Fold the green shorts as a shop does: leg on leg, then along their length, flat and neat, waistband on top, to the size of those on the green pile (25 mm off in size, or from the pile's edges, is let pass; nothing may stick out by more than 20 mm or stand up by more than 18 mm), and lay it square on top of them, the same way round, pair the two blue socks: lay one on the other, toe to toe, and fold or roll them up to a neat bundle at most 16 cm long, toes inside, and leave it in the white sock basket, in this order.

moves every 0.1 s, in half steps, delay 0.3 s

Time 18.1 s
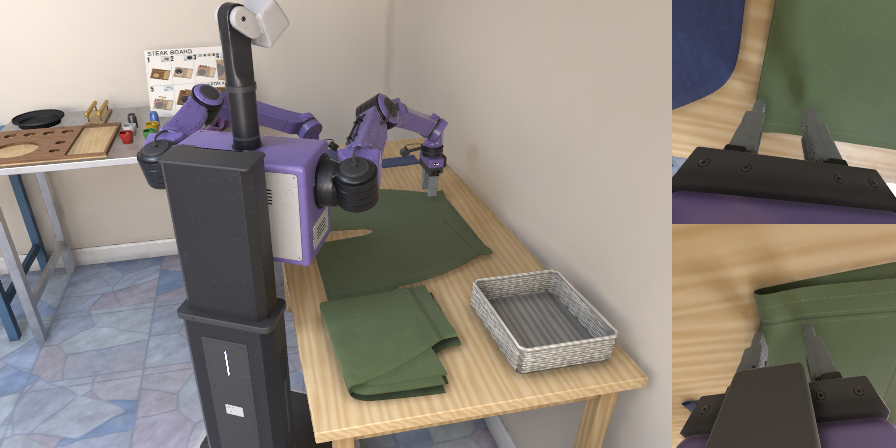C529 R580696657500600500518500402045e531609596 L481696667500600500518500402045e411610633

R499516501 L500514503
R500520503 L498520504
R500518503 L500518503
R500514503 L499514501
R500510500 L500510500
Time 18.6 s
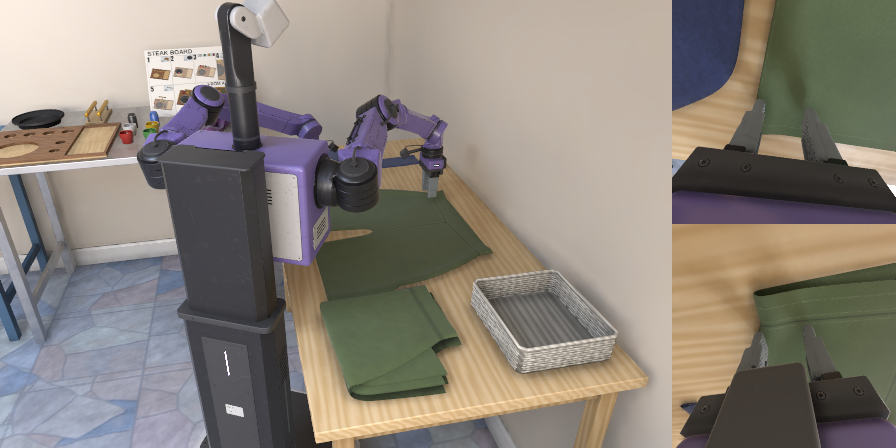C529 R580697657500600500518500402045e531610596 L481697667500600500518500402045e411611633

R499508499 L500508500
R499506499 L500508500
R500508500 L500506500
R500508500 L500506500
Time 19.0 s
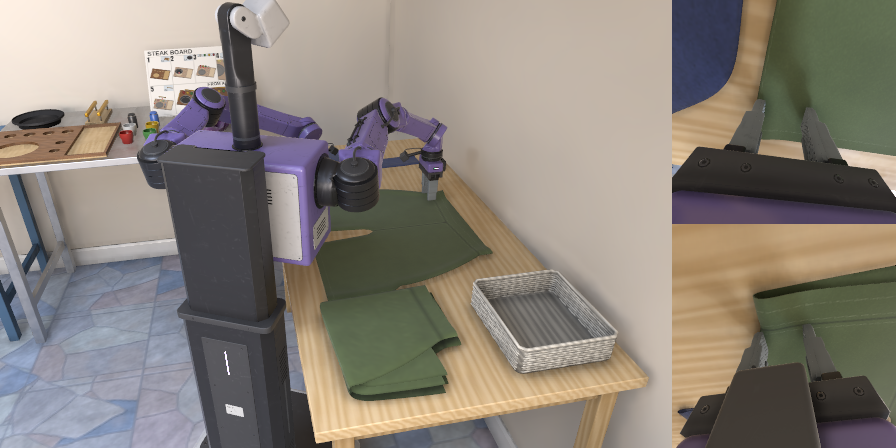C529 R580700658500600500518500402045e532612597 L481700667500600500518500402045e412612633

R500508500 L500506500
R500506500 L500506500
R500508500 L500508500
hold
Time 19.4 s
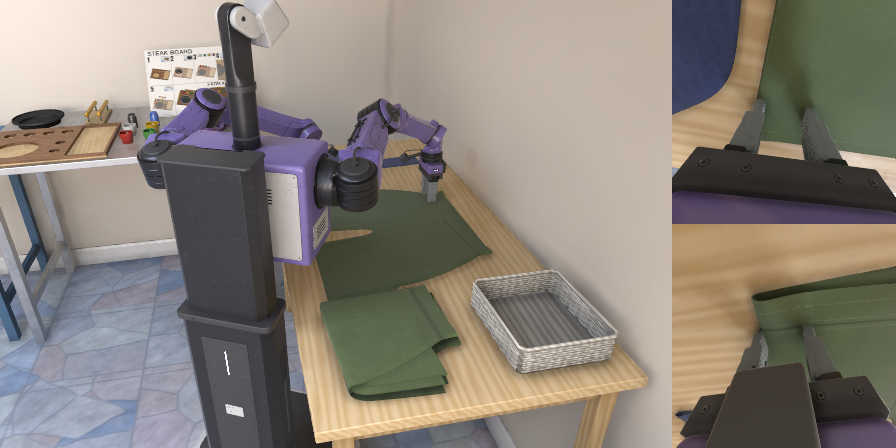C529 R580701658500600500518500402045e532613597 L481701667500600500518500402045e412613633

R500506500
hold
hold
R500506500500500500495 L500506500500500500495
hold
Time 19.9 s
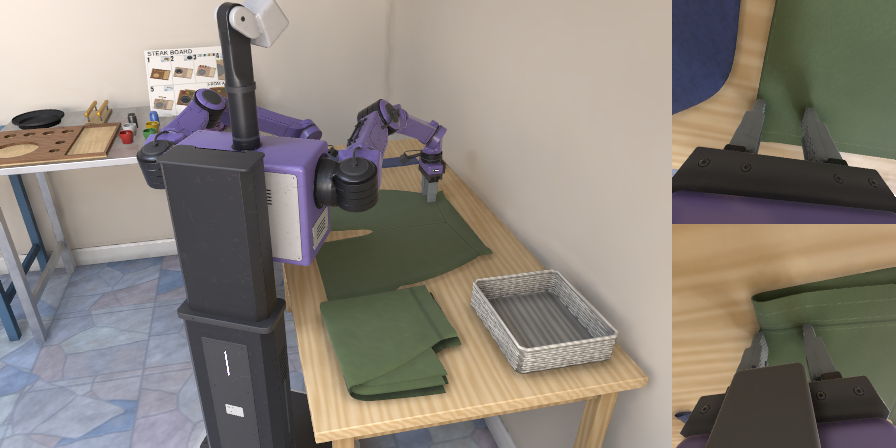C529 R580701658500600500518500402045e532613597 L481701667500600500518500402045e412613633

R500508500500500500495 L500506500500500500495
hold
R500506503500500503495 L500506503500500500495
hold
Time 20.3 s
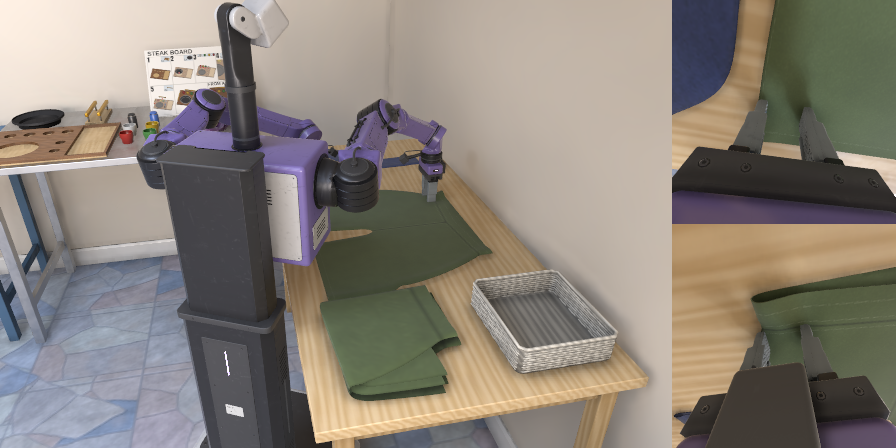C529 R580701657501600500518500402036e532613597 L481701667501600500518500402036e412613633

R500508503501500501495 L500508503501500501495
R500508503500500500500
R500508503500500500495 L499506501500500503495
hold
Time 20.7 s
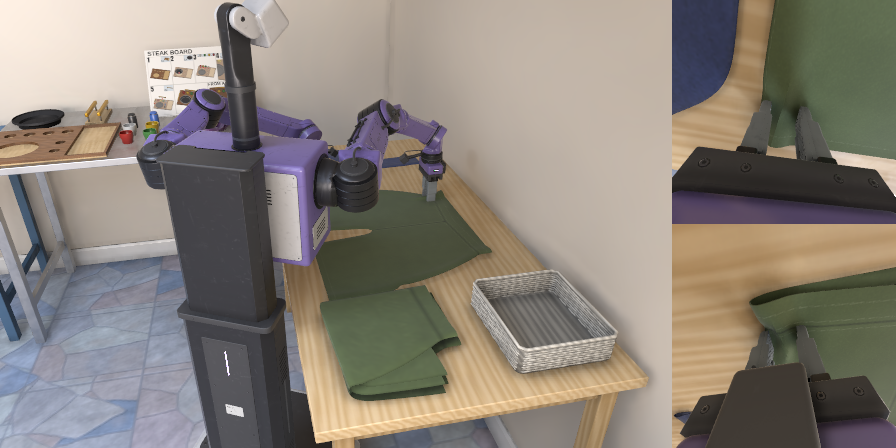C529 R580701657500600500518500402026e532614597 L481701667501600500518500402027e412613633

R501508501500500500495 L500508503499500501495
L500508503500500500500
R500508500500500500495 L500508503500500500495
hold
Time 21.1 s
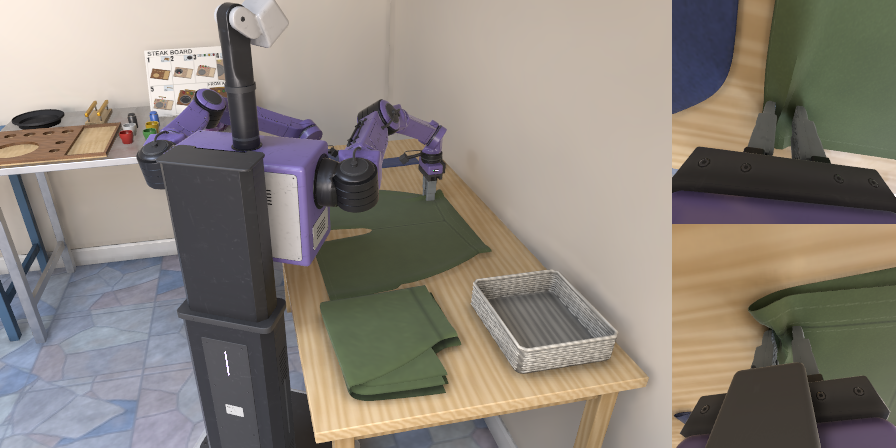C529 R580701657500600500518500402018e532614597 L481701667500600500518500402018e412613633

R501508501499500501496 L499506501500500500496
hold
R501508501499500501497 L499508501500500500497
hold
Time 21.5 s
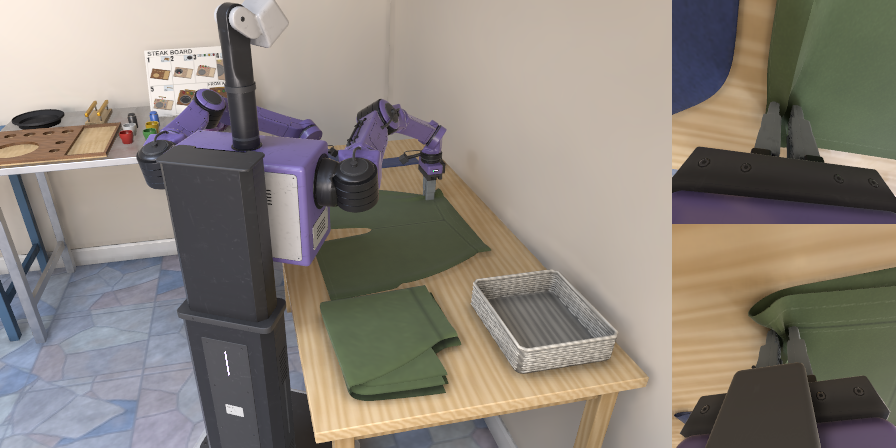C529 R579701658501600500518500402010e532613597 L481701667500600500518500402011e412614633

R501508499 L499508501500500503497
hold
R501510499500502500497
R501508499500502500505
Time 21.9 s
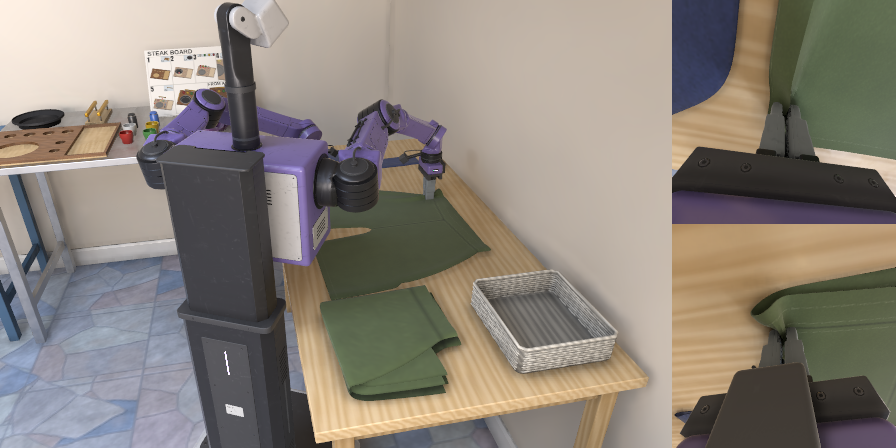C529 R579701658500600500519500402009e532614597 L482701667501600500518500402004e412613633

R501508499500502500505
hold
hold
hold
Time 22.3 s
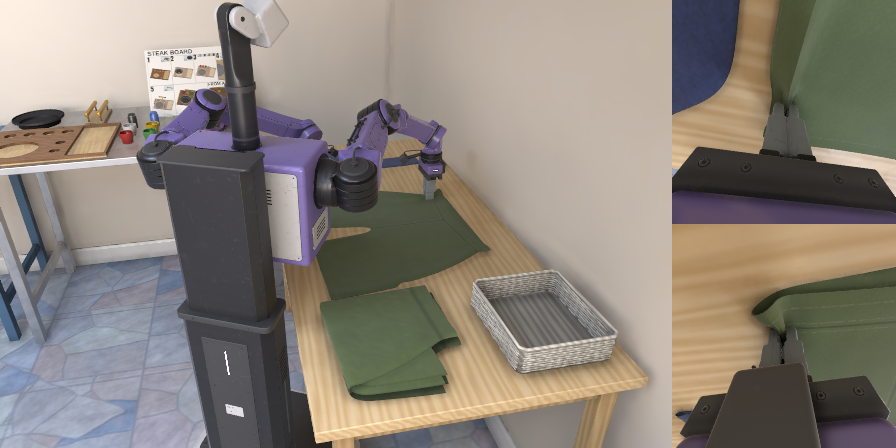C529 R579701658500600501518501402008e532613597 L482701667500600500518500402004e412613633

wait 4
L499506501
hold
L499508501
hold
hold
hold
R501502499 L499494501
R501492499497500500500 L497480500
R502480496 L500456497
R503466494 L499436493
R502458493500500500500 L499426487
R502456490501498501500 L499422484
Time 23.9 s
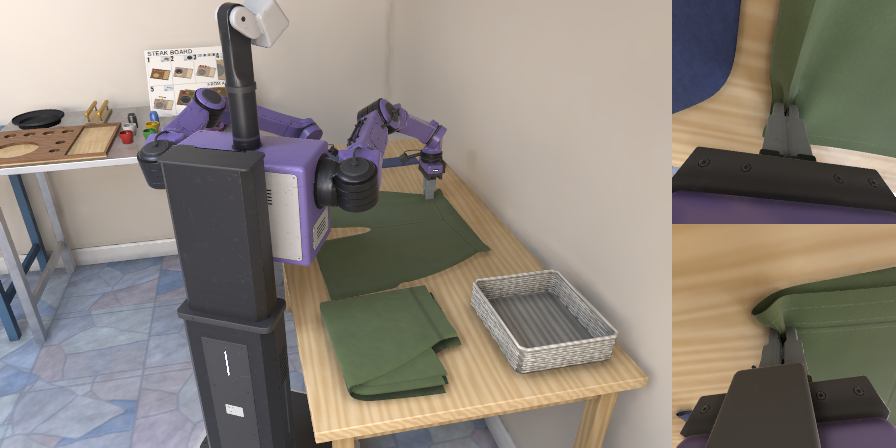C529 R580701658500600500518500402008e532613597 L482700667500600500518500402004e412613633

R502456487504498502500 L501424480
R502458485507500502500 L505426476
R503458483510500502500 L504428469
R504460480510500502500 L504428466
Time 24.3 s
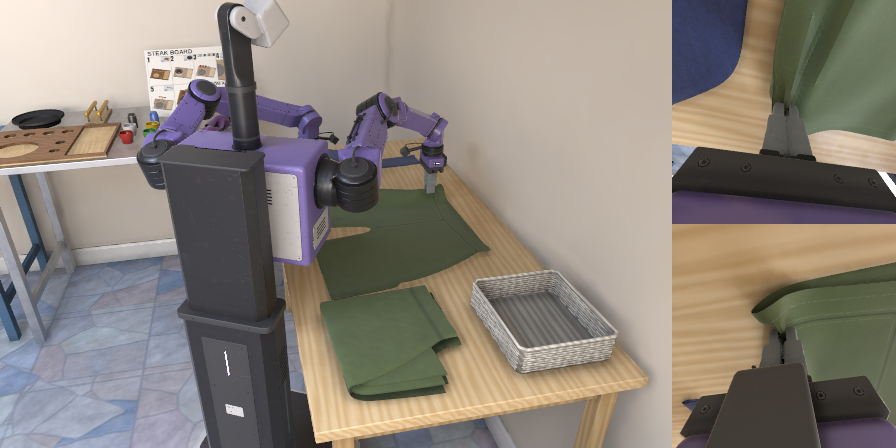C529 R580694656500600500518500402007e531608596 L482688665500600500518500402004e410606632

R504460477511500500500 L504430461
R504462475513500502500 L507432458
R505464473513500502500 L506436454
R504466472513500502500e488454478 L506438451
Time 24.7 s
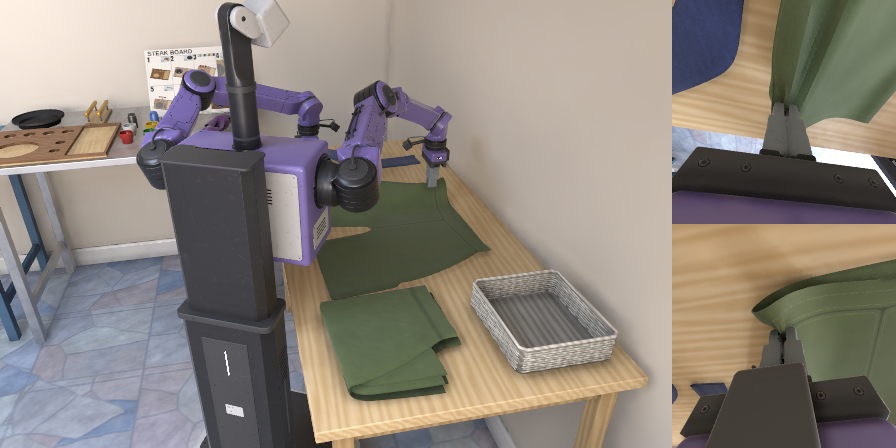C529 R580687654498600506518506402007e530600594 L483675660500600500518500402004e408599630

R505468470513500502500e490456477 L508440447
R505468468513500502500e490458477 L508444444
R507470466514500503500 L508448441
R506472465514500503500 L509450439
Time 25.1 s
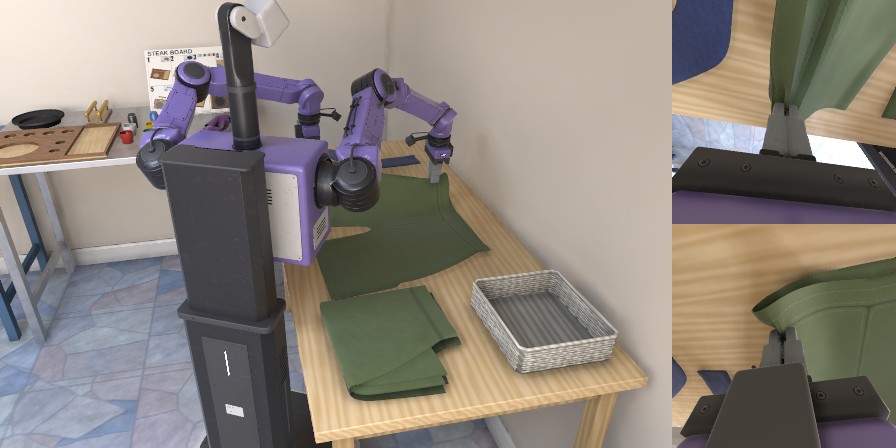C529 R581681649497599513518513403007e528592590 L484665653500600500518500402004e406593627

R507474463513500502500 L509454437
R506474462513500502500 L509456434
R507476461513500502500 L511460432
R506478459513500502500 L511462430
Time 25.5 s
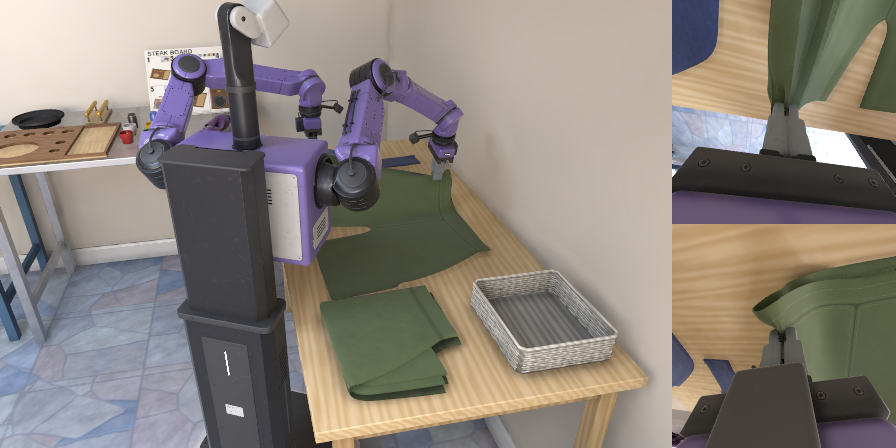C529 R582676644495598521518522404007e527585586 L486656643500600500518500402004e405587624

R506482459513500502500 L511466430
R506484459513500502500 L511470427e506474478
R507484458513500502500 L511474427
R507486458513500502500 L511476424
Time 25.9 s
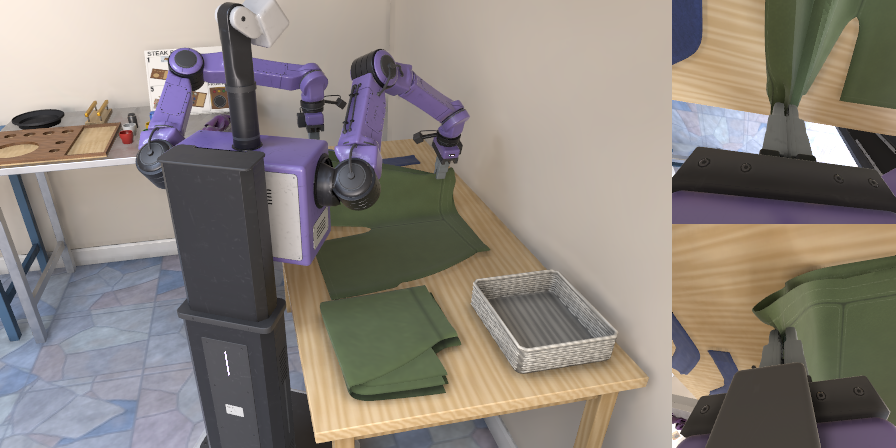C529 R583672637494596529518529406007e528578580 L488649632500600500518500402004e406583621

R509488456513500502500 L511480424
R509490456514502503500e514474462 L513482423
R507492455514502503500 L511488424504500502500
R507494455513500502500 L511492421507500502500
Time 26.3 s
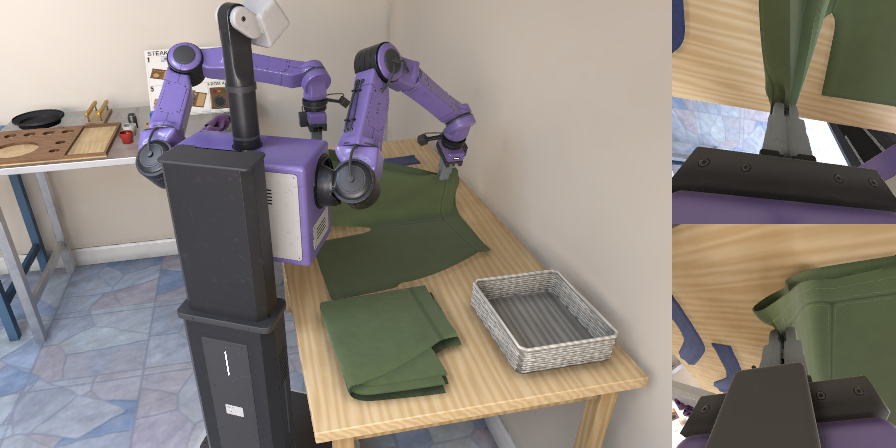C529 R584670630493593536518536409007e530572574 L490645620500600501518501402004e407579618

R507496455513500502500 L511494421510500502500
R507498455513500502505 L511496421510500502500
R507498455513500502500 L511498421511500503500
R507500455513500502500 L511502421511500503500
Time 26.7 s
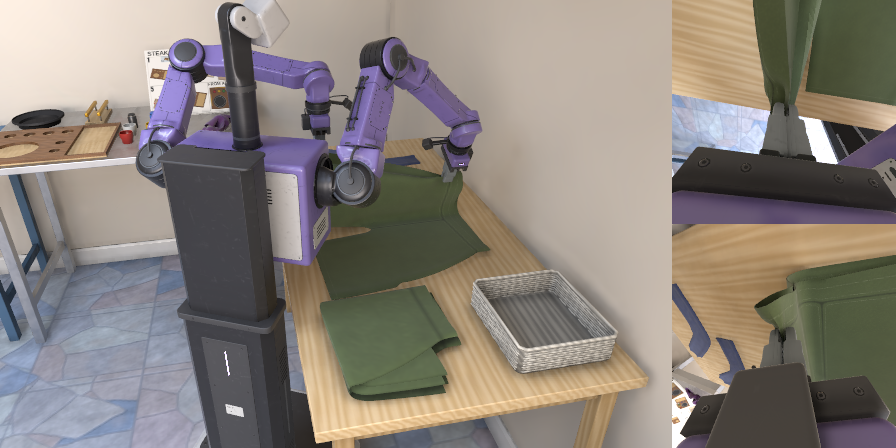C529 R586669623491590543516544412006e533568567 L493643607499600503518503402004e410576614

R507504455513500502500 L511506421511500503500
R507506458513500502500 L511510424510500502500
R507506463511500500500e524494467 L508512435510500502500
R505506473508500500500e518498475 L506510451507500502500
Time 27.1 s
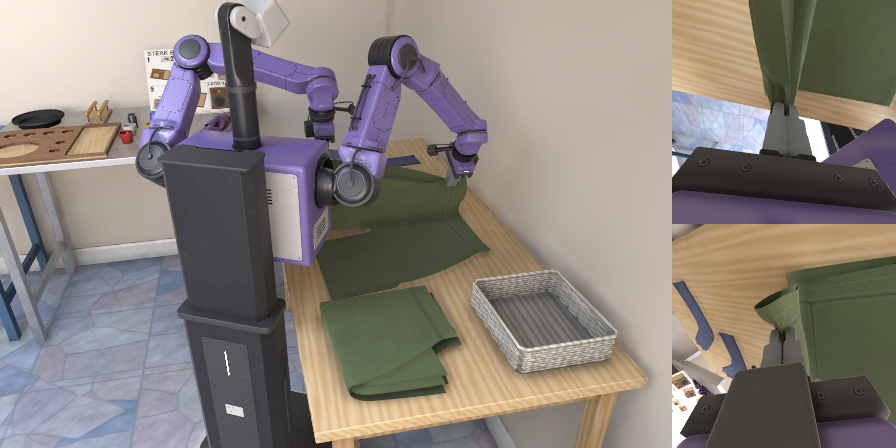C529 R587668615490586550516551415006e537565560 L495643594498599510518510402004e415573609

R502504482506500500500e509498486 L502506470
hold
L499500496500500500500
hold
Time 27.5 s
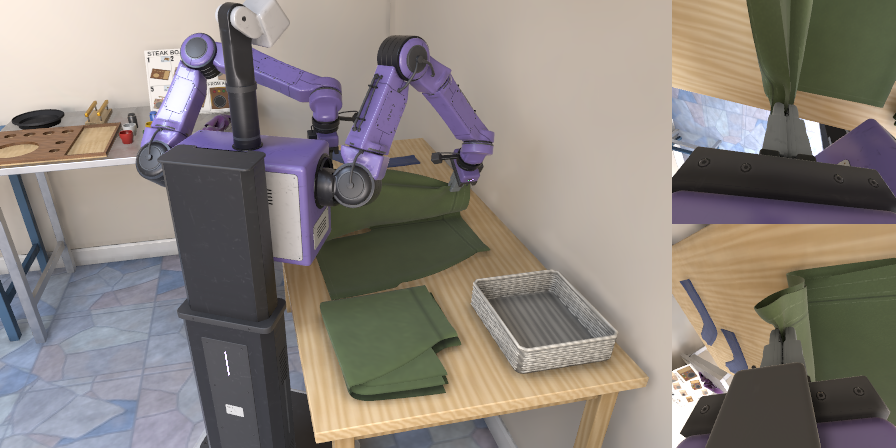C529 R588670609489583555516556419006e541564554 L497644583497599516518516403004e421571604

hold
hold
hold
L499500501
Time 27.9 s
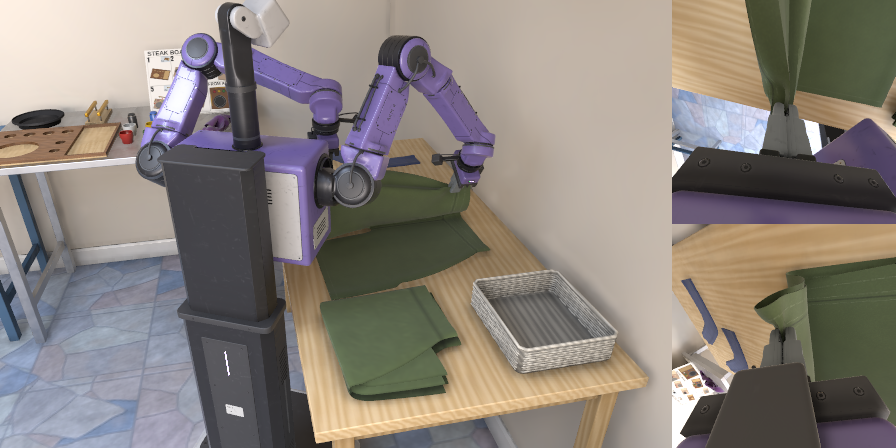C529 R588670609489582556515557419006e542564553 L497645582497599516518516403004e422571603

hold
hold
hold
hold
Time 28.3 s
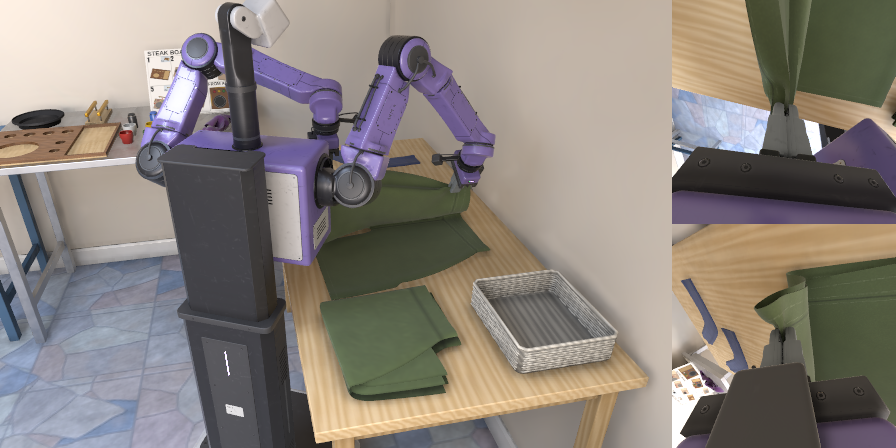C529 R588670609489582556515557419006e542564553 L497645582497599516518516403004e422571603

hold
hold
hold
hold
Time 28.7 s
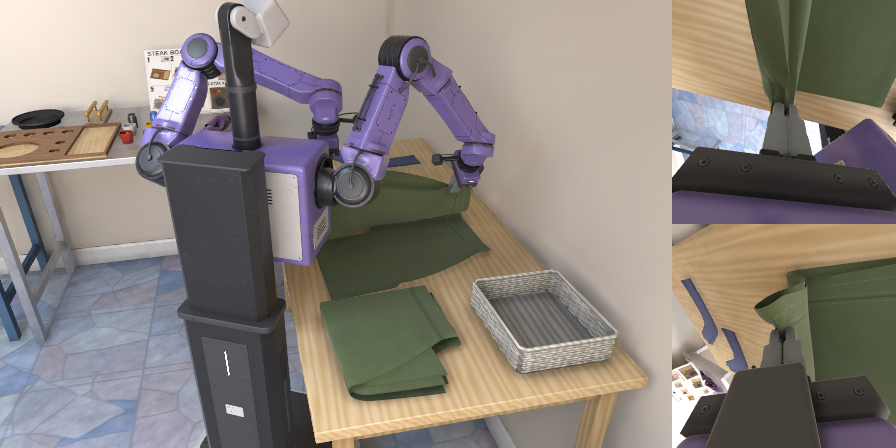C529 R588670609489582556515557419006e542564553 L497645582497599516518516403004e422571603

hold
hold
hold
hold
hold
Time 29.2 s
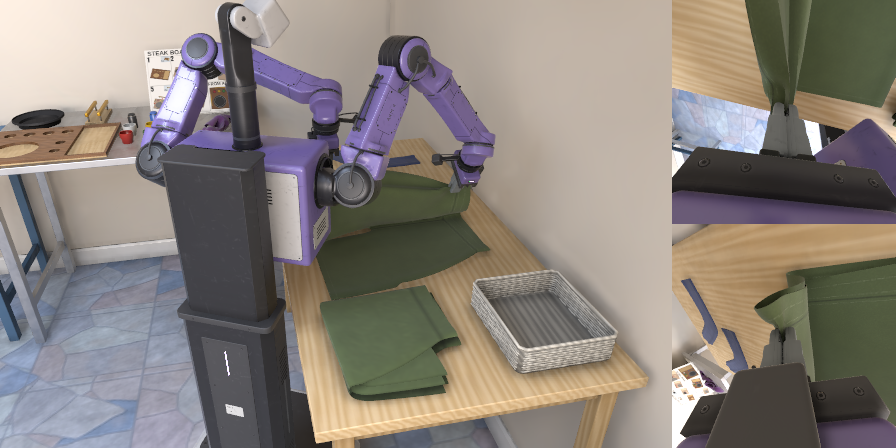C529 R588670609489582556515557419006e542564553 L497645582497599516518516403004e422571603

R500498503
R500498506 L499498501 B500500499
B499500497
R500500506 L497498503 B499500495
R498500507 L497500503 B499500494
R497500511500498500500 L496500504500498500500 B499500493
R495500515 L497500508 B498500491
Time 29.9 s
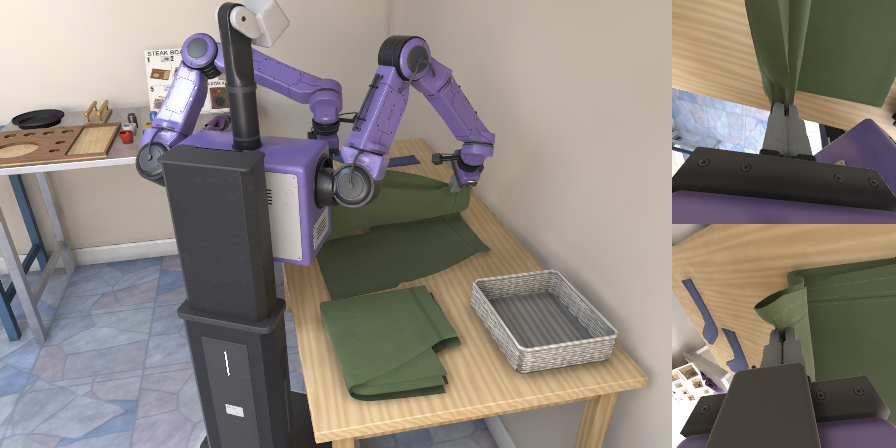C529 R589670609489582556515557419006e542564553 L497645582497599516517516403004e422571603

R494500520500496500500 L494500511500496500500 B498500489
R492498521 L493498510501496501500 B498500488
R491498525500496500500 L491498511501494501500e492494497 B497500487
R489498532500496500500 L491498514e492494497 B497500486
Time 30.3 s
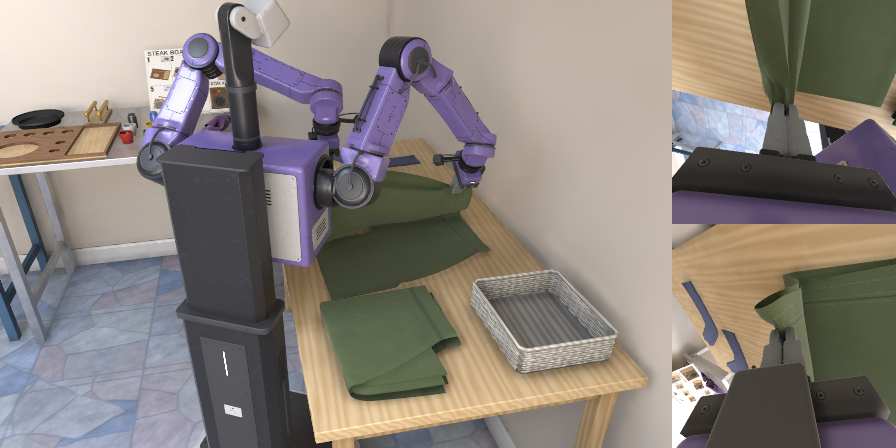C529 R589670608490582556514557419006e542564551 L498645582498599516516516403004e423571603

R486498535501494499500 L490500515499494501500 B497500485
R486498538501494499500 L489500518499494501500 B497500484
R484500542500494500500 L489500521499492501500 B496500482
R484500545500494500500 L489500521500492500500 B496500481
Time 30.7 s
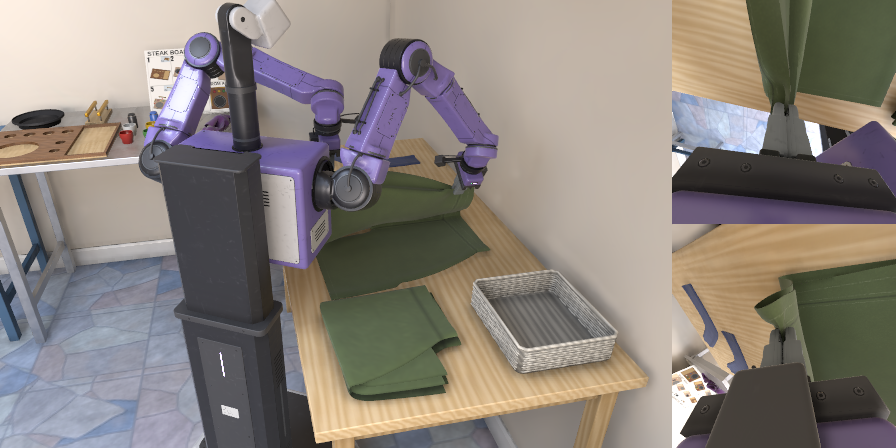C529 R590670606490583556513556418006e542565549 L498645581498599516515516403004e424570603

R483500549500492500500 L488498519500492500500 B496500480
R481500550501492499500 L487498521500492500500 B496500480
R480500554500490500500 L485498525501490501500 B496500478
R480498557501490499500 L483500526501490501500 B496500477
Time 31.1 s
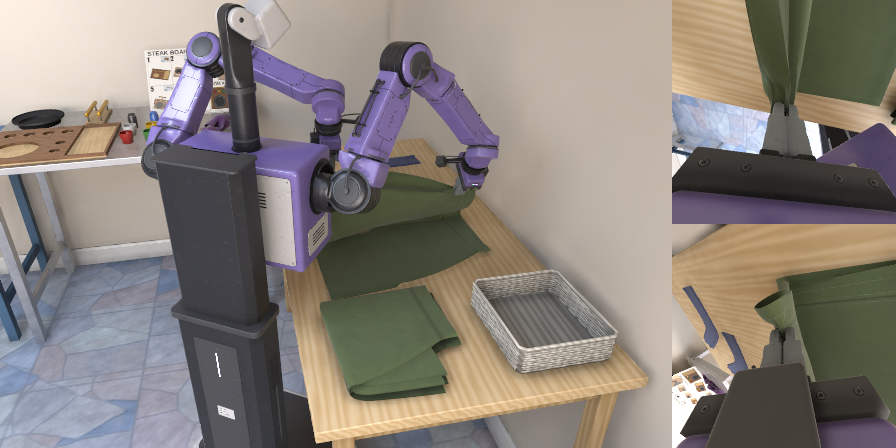C529 R591670604491583556512556418006e542566546 L499645581497599516514516402004e425570605

R478498559500490500500e490512534 L485500528501490501500 B495500477
R476500563501490499500 L485500528500490500500 B495500477
R475498564500490500500 L483498529500490500500 B495500476
R474500566500490500500 L482498530500488500500 B495500474
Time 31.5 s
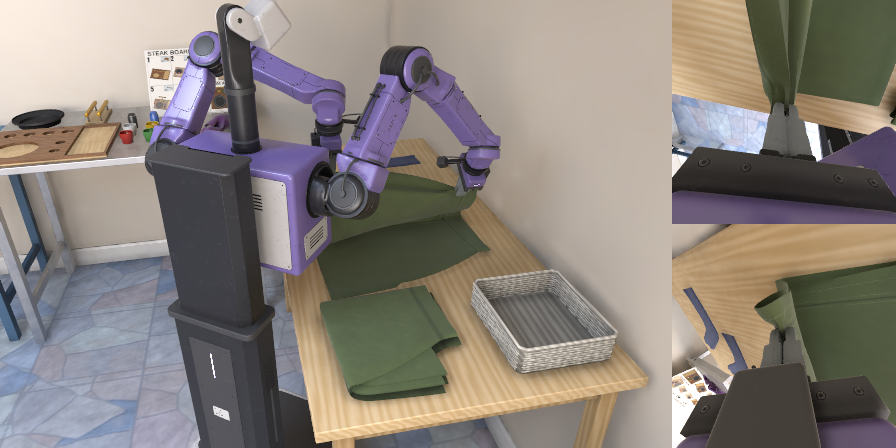C529 R592670603491583556512556418006e542567543 L499645580498599516514516402004e427570606

R475500567500490500500 L482500530501488501500 B495500474
R475500570501488499500 L482500530501488501500 B495500474
R473498571501488499500 L482498530500488500500 B495500474
R472498573501488499500 L479498533499488501500 B495500473
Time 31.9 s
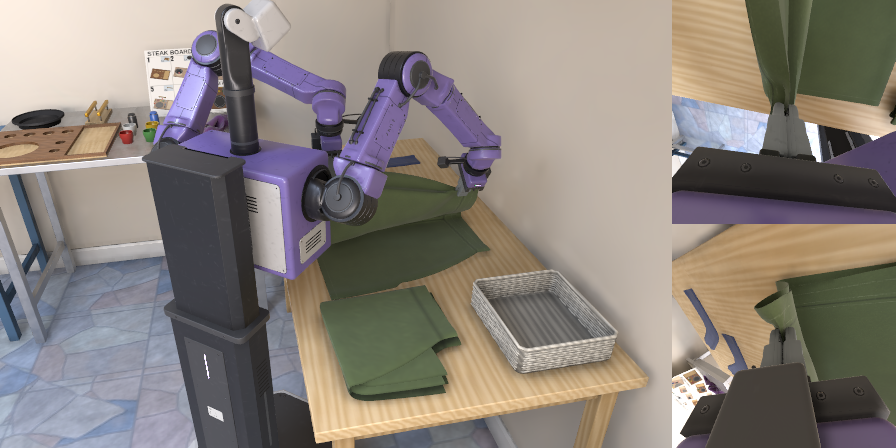C529 R592670602492583556511556418006e541570540 L500645580498599516513516402004e428570608

R472498573500488500500e489520538 L479498533499488501500 B495500473
R472500575500488500500 L479500533501488501500 B494500473
R472500575500488500500 L482500533501486501500 B494500473
R472500575501488499500 L479500533501486501500 B494500473
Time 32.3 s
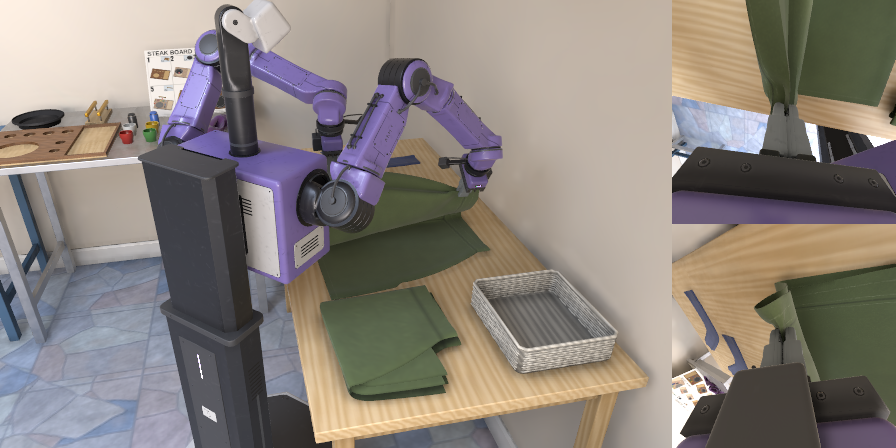C529 R593670601492583556511556418006e541572537 L500645580498599516513516402004e430570610

R470498574501488499500 L479498533500486500500 B495500473
R472498575501488499500 L479498533500488500500 B495500473
R470498577500488500500 L479498533500488500500 B495500473
R472500575500486500500 L479500533500488503500 B495500474
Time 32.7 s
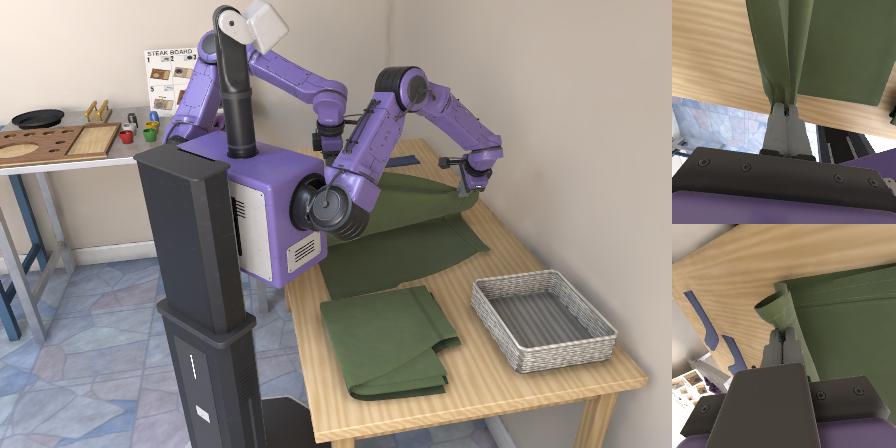C529 R593670601492583556511556418006e539576534 L500645579498599516513516402004e431570612

R470500574500486500500e493530537 L480500532500486503500 B495500475
R470500574501488499500e492528535 L480500532501486501500 B495500475
R472500573501488499500e492528535 L480500532500488500500 B495500476
R472498570501488499500e495528530 L480498532500488500500 B495500476
